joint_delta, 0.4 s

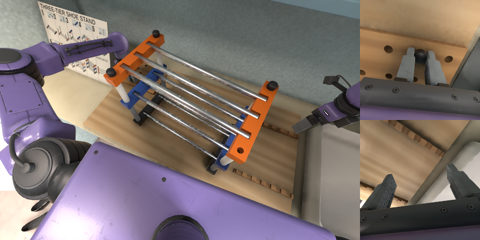R joints 131 70 49 111 70 100 -32, 461 -341 174, 0 0 -100, 59 -80 0, 94. L joints 102 65 57 84 -58 -82 34, 524 442 44, 0 0 -100, 9 100 0, 23. Torso joints 738. Base. Head 20 64. Camera 109 21 632, 41 15 -90, 34 -94 0

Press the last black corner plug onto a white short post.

R500501500501500500500500 L530512502515514462517477 B500500500
